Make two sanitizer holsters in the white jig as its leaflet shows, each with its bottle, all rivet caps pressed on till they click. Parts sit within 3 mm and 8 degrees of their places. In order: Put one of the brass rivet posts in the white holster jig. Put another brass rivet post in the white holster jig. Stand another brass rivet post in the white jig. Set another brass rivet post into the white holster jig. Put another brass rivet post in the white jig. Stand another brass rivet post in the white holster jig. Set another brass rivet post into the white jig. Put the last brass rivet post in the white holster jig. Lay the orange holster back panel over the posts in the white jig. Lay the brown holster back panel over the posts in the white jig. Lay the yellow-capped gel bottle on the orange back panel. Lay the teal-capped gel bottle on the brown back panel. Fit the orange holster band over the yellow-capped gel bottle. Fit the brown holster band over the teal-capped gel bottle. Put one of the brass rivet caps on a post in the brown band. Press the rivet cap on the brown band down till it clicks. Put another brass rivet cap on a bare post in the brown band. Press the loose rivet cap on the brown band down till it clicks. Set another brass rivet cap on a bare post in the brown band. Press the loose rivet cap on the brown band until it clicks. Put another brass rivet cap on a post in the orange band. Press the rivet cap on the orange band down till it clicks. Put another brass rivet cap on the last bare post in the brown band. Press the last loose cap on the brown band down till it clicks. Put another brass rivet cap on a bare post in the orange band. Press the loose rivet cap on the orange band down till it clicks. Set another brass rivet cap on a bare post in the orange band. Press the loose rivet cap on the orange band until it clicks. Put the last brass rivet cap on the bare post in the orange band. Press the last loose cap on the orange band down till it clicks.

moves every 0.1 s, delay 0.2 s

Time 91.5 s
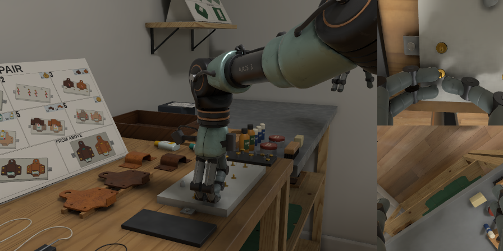C513 R625537548500600500413500451126t500425646i512574647m488574647e664495480 L511576427500600500544500590004t500511629i512490630m488490630e551496361

L501483499t500502501
hold
L501499500
hold
hold
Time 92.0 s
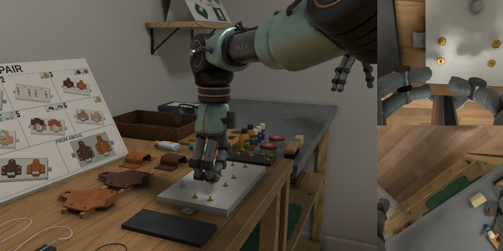C513 R625537548500600500413500451126t500425646i512574647m488574647e664495480 L511566426500600500544500590019t500519630i512483630m488483630e548493357

hold
L495494499500502501500
L488491500500507501500
L475492500500518500500
L464496500499530500500
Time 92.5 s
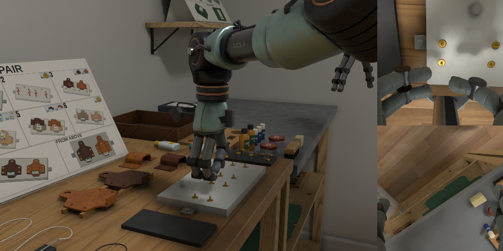C513 R625537548500600500413500451126t500425646i512574647m488574647e664495480 L510565426499600500546501589019t500519630i512483630m488483630e547492357

L460498500499537501500
L461498500500540501500
L463498500500541501500
L464498500500542501500
L465499500500542501500
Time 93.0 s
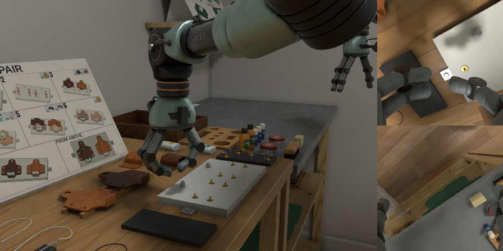C513 R625537548500600500413500451126t500425646i512574647m488574647e664495480 L490564427499600499588501547019t500519630i512483630m488483630e537489362

L463499500500542502500
L461500500500540502500
L462501500500536502500
L472506500500526501500
L484510500500515501500
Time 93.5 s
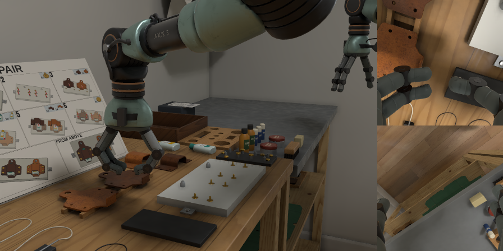C513 R625537548500600500413500451126t500425646i512574647m488574647e664495480 L472564427497600501598503481019t500519630i512483630m488483630e529486373

L495507499500506501500
L500501499
hold
hold
L501499500
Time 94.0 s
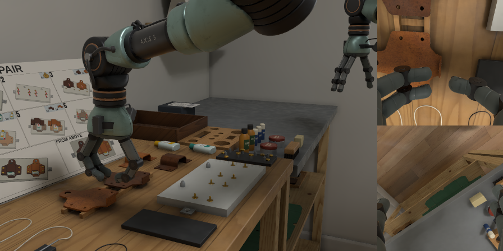C513 R625537548500600500413500451126t500425646i512574647m488574647e664495480 L463568427497600502590504457019t500519630i512483630m488483630e526485381

hold
L501501500
L501506499
L501511498
L500514499
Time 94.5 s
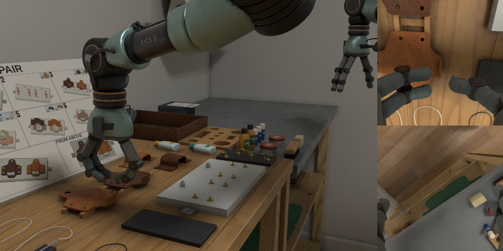C513 R625537548500600500413500451126t500425646i512574647m488574647e664495480 L463569427497600502590504457019t500519630i512483630m488483630e527485381

L500514499
L501512499
L502511499
L501507499
L501504499
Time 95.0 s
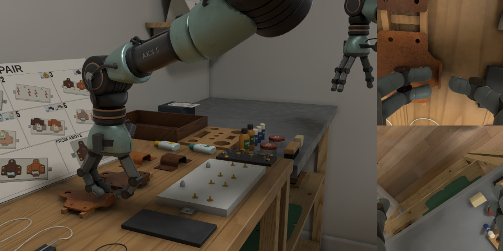C513 R625537548500600500413500451126t500425646i512574647m488574647e664495480 L462576426497600502590504457019t500519630i512483630m488483630e527485387

L502503500
L501502500
L501500500
hold
hold
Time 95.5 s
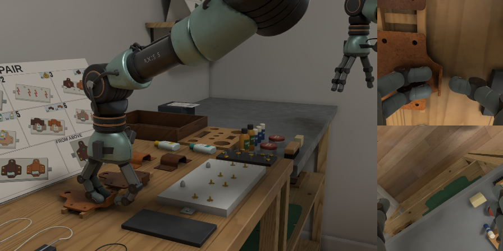C513 R625537548500600500413500451126t500425646i512574647m488574647e664495480 L462579426497600502590504457019t500519630i512483630m488483630e527485390

hold
hold
L502498499
L502497499
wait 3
Lt500494500i500504501m500504501
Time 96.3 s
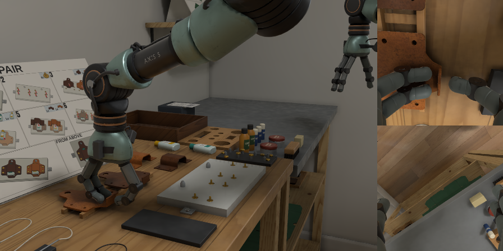C513 R625537548500600500413500451126t500425646i512574647m488574647e664495480 L463579426497600502590504457019t500519630i512483630m488483630e527485389

hold
Lt500494499i500505500m500505500
Lt500496500i500505500m500505500
Lt500497500i500505500m500505500
Lt500497500i500505500m500505500
Lt500496500i500505500m500505500
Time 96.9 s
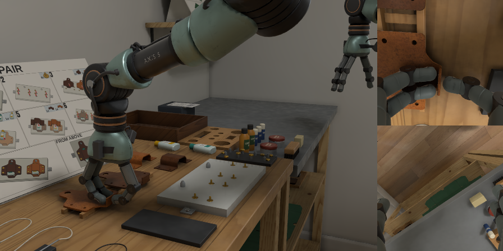C513 R625537548500600500413500451126t500425646i512574647m488574647e664495480 L462579426497600502590504457007t500512630i512488631m488488631e527485390

Lt500496500i500505500m500505500
Lt500498498i500502498m500502498
Lt500495495i500505496m500505496
Lt500492493i500507495m500507495
Li500506496m500506496
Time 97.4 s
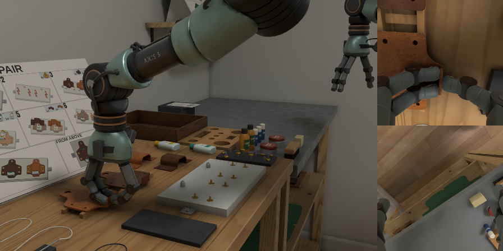C513 R625537548500600500413500451126t500425646i512574647m488574647e664495480 L463579426497600502590504457000t500509630i512492631m488493631e527485390

L502497500t500492495i500507496m500507496
L502495500
L501490500
L501483500
L508479503
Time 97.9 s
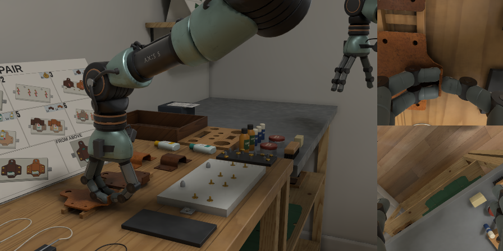C513 R625537548500600500413500451126t500425646i512574647m488574647e664495480 L463578426497600501590504457000t500509629i512493630m488493630e527485389

L517479509
L528485517
L537492524
L543497529
L543499529500501500500
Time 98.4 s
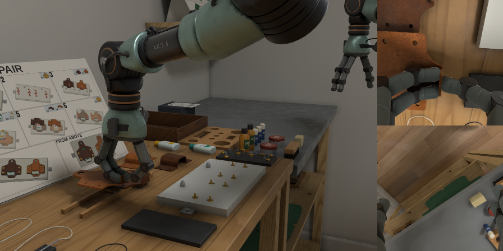C513 R625537548500600500413500451126t500425646i512574647m488574647e664495480 L471569432496600502590504457000t500509629i512493630m488493630e530487381

L543499528
L544499529
L543499528
L544499529
L545499530
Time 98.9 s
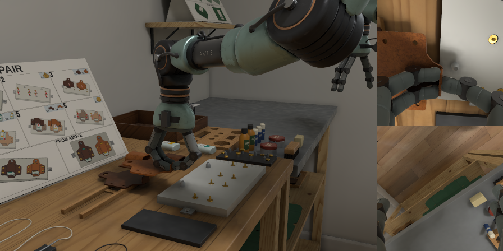C513 R625537548500600500413500451126t500425646i512574647m488574647e664495480 L494569448496600501590504456000t500509629i512493630m488493630e542496384

L544499530
L542499528
L540499527
L533501521
L523505514
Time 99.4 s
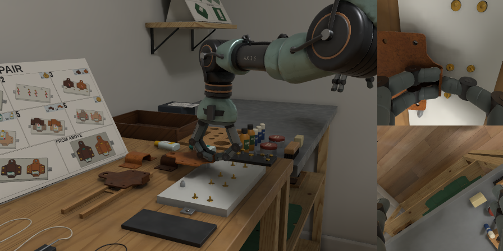C513 R625537548500600500413500451126t500425646i512574647m488574647e664495480 L517569464496600502590504456000t500509629i512493630m488493630e559502394

L512506507
hold
L501500499
hold
L501499499
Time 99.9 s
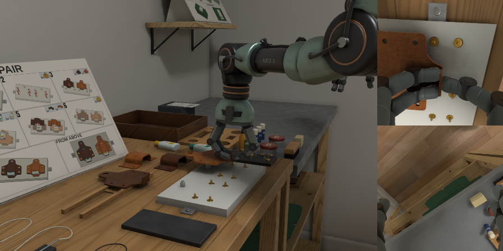C513 R625537548500600500413500451126t500425646i512574647m488574647e664495480 L525571470496600501590504456000t500509629i512493630m488493630e567503400

hold
hold
L500499499
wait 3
L506501497
L513502493
L520503489
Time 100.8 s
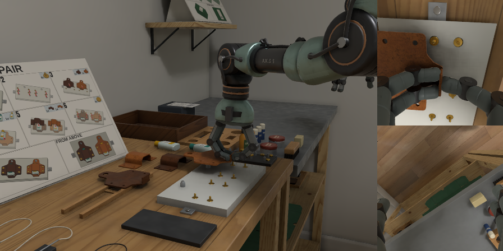C513 R625537548500600500413500451126t500425646i512574647m488574647e664495480 L525571470496600502590504456000t500509629i512493630m488493630e567503400

L523503488500499500500
L521503489
L515503491
L507503495
L502504499
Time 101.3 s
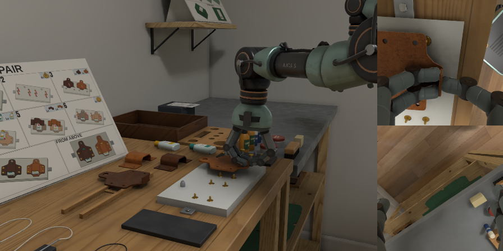C513 R625537548500600500413500451126t500425646i512574647m488574647e664495480 L535573465497600501590504457000t500509629i512493630m488493630e575505395

L500504500
L500503500
L501503499
L501503499
L501503499
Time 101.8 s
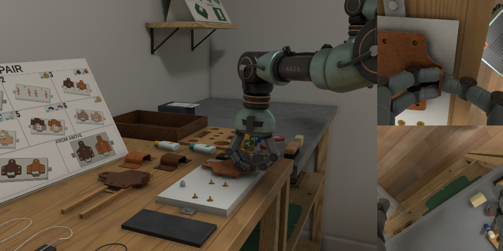C513 R625537548500600500413500451126t500425646i512574647m488574647e664495480 L536576464497600501590504457000t500509629i512493630m488493630e577505395

L500503499
hold
hold
hold
Lt500494496i500505497m500505497
Lt500498499i500502499m500502499
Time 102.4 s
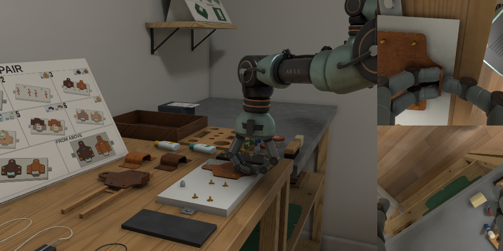C513 R625537548500600500413500451126t500425646i512574647m488574647e664495480 L536578464497600501590504457000t500509629i512493630m488493630e577505395

Lt500501500i500499500m500499500
Lt500502500i500498500m500498500
Lt500503500i500497500m500497500
Lt500504500i500496500m500496500
Lt500508500i500491500m500491500
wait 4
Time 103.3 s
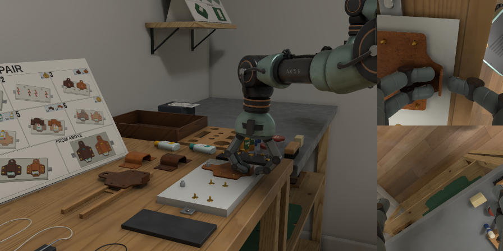C513 R625537548500600500413500451126t500425646i512574647m488574647e664495480 L536578464497600501590504457016t500517629i512484630m488484630e577505395

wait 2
L501496499
L501492499
L501485500
L499479499
L494474498
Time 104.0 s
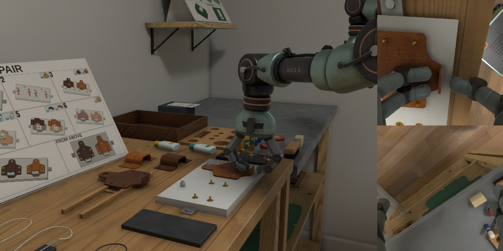C513 R625537548500600500413500451126t500425646i512574647m488574647e664495480 L536577464497600501590504457020t500519629i512482630m488482630e577505394

L486474497
L473481496
L461489494
L453495492
L448498492
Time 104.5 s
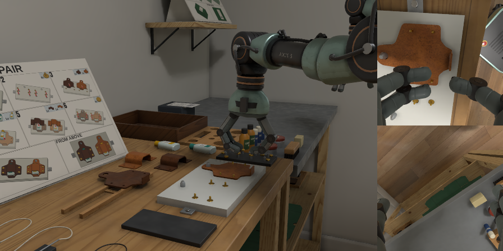C513 R626537548500600500413500451126t500425646i512574647m488574647e664495480 L530565463496600502590504457020t500519629i512482630m488482630e571505393

L447499491
L448499491
L447498491
L448498492
L451500493
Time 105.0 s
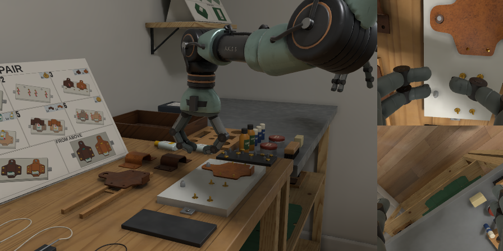C513 R625537548500600500413500451126t500425646i512574647m488574647e664495480 L505564459497600501590503457020t500519629i512482630m488482630e549499392

L456502493
L470506495
L484509497
L495507498
hold
